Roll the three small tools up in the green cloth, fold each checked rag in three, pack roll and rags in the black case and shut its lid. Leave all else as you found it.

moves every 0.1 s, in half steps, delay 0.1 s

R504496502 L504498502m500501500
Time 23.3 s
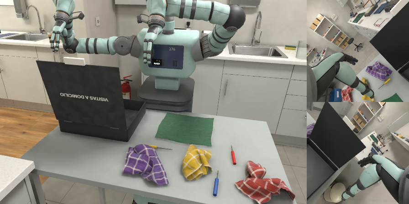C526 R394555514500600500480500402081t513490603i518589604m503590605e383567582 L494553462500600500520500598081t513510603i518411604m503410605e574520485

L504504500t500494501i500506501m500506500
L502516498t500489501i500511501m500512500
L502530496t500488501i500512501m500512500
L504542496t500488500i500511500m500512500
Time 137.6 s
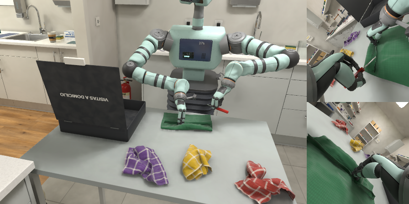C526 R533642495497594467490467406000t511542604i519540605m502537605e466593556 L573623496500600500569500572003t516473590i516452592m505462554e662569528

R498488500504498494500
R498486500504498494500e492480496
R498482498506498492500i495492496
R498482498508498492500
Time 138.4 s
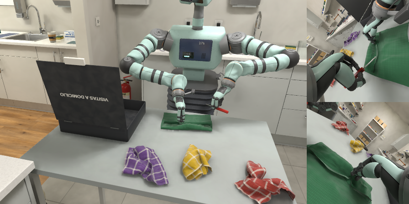C526 R532637494506597477490477403000t512546603i521538604m503535604e463586555 L573623496500600500569500572003t516473590i516452592m505462554e662569528

R498488498506500496500
R498490500504500496500t500493502i499500500
R500492500504500498500
Rt499493501i501501500
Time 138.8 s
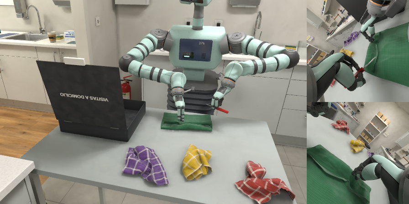C526 R532635493508598481490482402000t512543602i519542605m503537604e463584554 L573623496500600500569500572003t516473590i516452592m505462554e662569528

hold
Rt499492501i501502500
Rt498494501i501502501
Rt498495501i501502501
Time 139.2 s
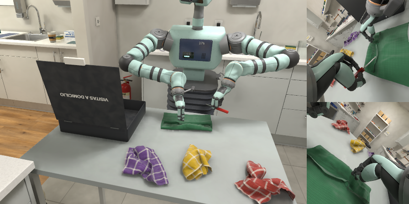C526 R532635493508598482489483402000t512542601i519540605m503537603e463584554 L573623496500600500569500572003t516473590i516452592m505462554e662569528

Rt498496501i501501501m499504502
Rt497495501
Ri501502501
Rt497495501
Rt497495500
Rt497497499i502501500m499503501
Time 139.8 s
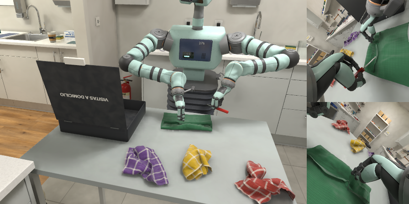C526 R532635493508598482489483402000t512543600i520541605m503537603e463584554 L573623496500600500569500572003t516473590i516452592m505462554e662569528

Rt497495500i503505501m499502501
Rt495479505i503519504m500497493
Rt493464505i499538503m501494478
Rt493458503i498541499m500497468
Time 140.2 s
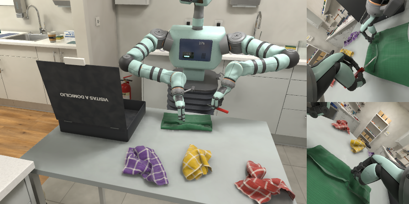C526 R532635493508598482489483402005t512528604i523558609m503532593e463584554 L573623496500600500569500572003t516473590i516452592m505462554e662569528

Rt495461498i494528497m501505470
Rt502476497i495517496
Rt502488498i496508497
Rt502495499i497504498m501501498
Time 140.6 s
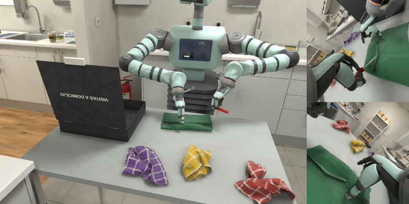C526 R532635493508598482489483402060t509490602i517588605m504536564e463584554 L573623496500600500569500572003t516473590i516452592m505462554e662569528

Rt501499500
Rt503500500i498502499
Rt503501501
hold
Ri499503499
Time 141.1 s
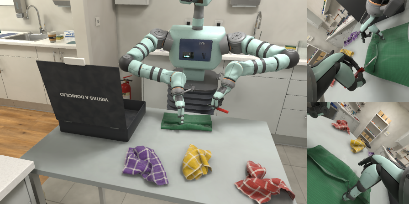C526 R532635493508598482489483402060t512489603i514586605m505537563e463584554 L573623496500600500569500572003t516473590i516452592m505462554e662569528

Rt501500500
Ri499502499
hold
Rt500508502i499498501
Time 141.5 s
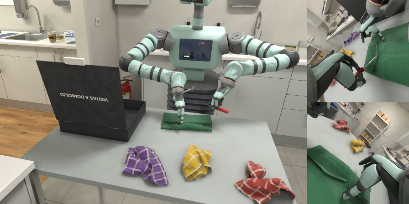C526 R532635493508598482489483402061t513490603i513588604m505537563e463584554 L573623496500600500569500572003t516473590i516452592m505462554e662569528

Rt500514501i500493501
R502498504500498500500t500516501i500487501
Rt500512500i500488500
R504496504498498502500t500512500i500492499
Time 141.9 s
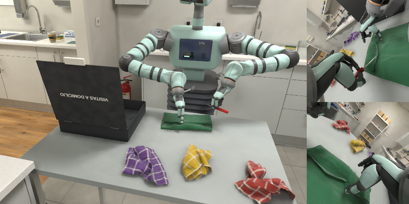C526 R532635493508598482490483402041t513504605i513577606m505537563e463584554 L573623496500600500569500572003t516473590i516452592m505462554e662569528

R506496504t500513500i500492499
R506496504500498502500t500512500i500488500
R506496504t500503500i500488500
R506496504500498502500t500502500i500495500
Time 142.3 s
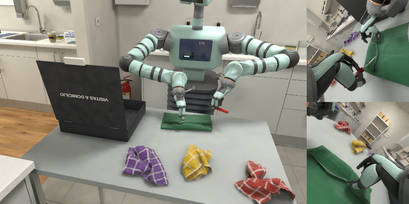C526 R534635494507598482492483402021t513518605i513565605m505537563e464584554 L573623496500600500569500572003t516473590i516452592m505462554e662569528

R504498504498498504500t500502500i500495500
R504498504t500504499m500500499
R506496504500498502500t500501500i500498500m500500499
R506496506500498502500t500504499i500496499
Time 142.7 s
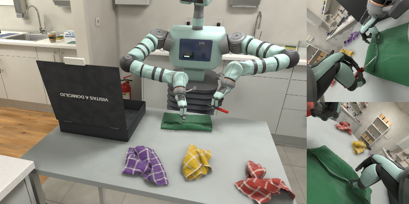C526 R535635494505598481493482402015t513520604i513559605m505536562e465584553 L573623496500600500569500572003t516473590i516452592m505462554e662569528

R506498506t500509498i501491498m500500498
R506500504500498502500t500501500i500498500m500500501
R504500504t499497501i499503501
R504500504498498502500t500495501i499505501
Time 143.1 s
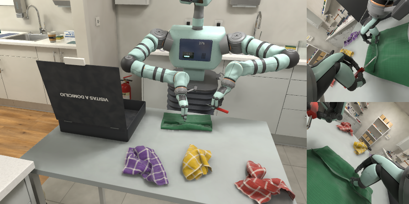C526 R536636495504598481495482402009t513524604i513555605m505536562e466585553 L573623496500600500569500572003t516473590i516452592m505462554e662569528

R504500504
R502500504500498502500
R502502506
R504502506498500502500
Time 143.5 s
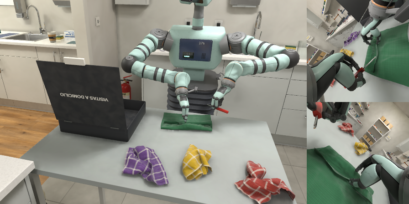C526 R537636495503598481497481402015t513520604i513558605m505536563e466586552 L573623496500600500569500572003t516473590i516452592m505462554e662569528

R504502504498500502500
R504502504500498502500
R502502506500498502500
R502502506500498502500
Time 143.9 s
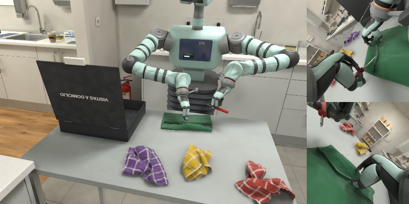C526 R538638496501598480498480402015t513520604i513558605m505536563e467586552 L573623496500600500569500572003t516473590i516452592m505462554e662569528

R504502504500498502500
R504502504
R502500504498498502500
R502500504
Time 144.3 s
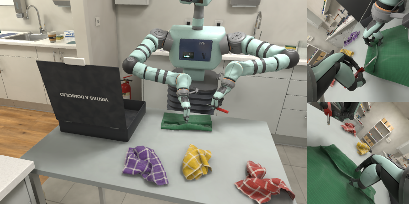C526 R538639497500598480499480402015t513520604i513558605m505536563e468587552 L573623496500600500569500572003t516473590i516452592m505462554e662569528

hold
R500498504
hold
hold
hold
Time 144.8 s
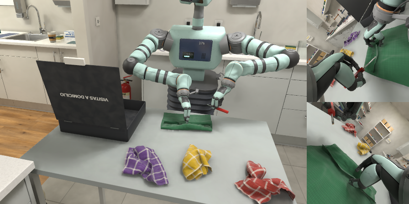C526 R539639497500598479500479402015t513520604i513558605m505536563e468587552 L573623496500600500569500572003t516473590i516452592m505462554e662569528

R504502502498500500500e506498496
R508506502496500500500
R508508500496500502500
R506508498496500502500
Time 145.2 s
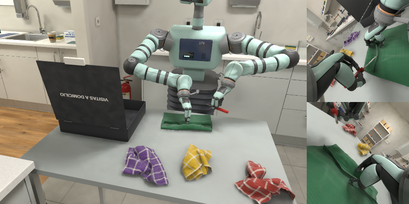C526 R540641497499597477500477403015t513520604i513558605m505536563e470588552 L573623496500600500569500572003t516473590i516452592m505462554e662569528

R504502494
R501500490
R499500488
R501498490
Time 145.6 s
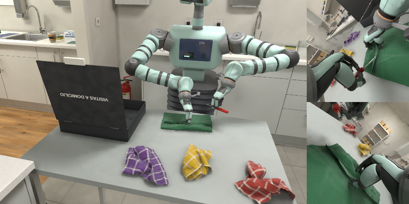C526 R540642494499597476500476403015t513520604i513559605m505536563e471589551 L573623496500600500569500572003t516473590i516452592m505462554e662569528

R500498494
hold
hold
hold
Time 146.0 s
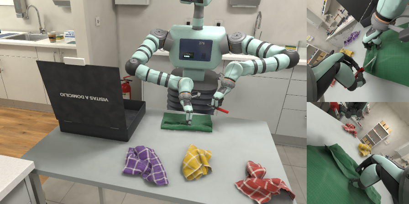C526 R541642493499597476500476403015t513520604i513559605m505536563e471589551 L573623496500600500569500572003t516473590i516452592m505462554e662569528

R498498504496500498500t500504500i500495500
R500498504494500500500
R500498504494500500500t500504500i500495500
R500498504494500500500t500504500i501495500
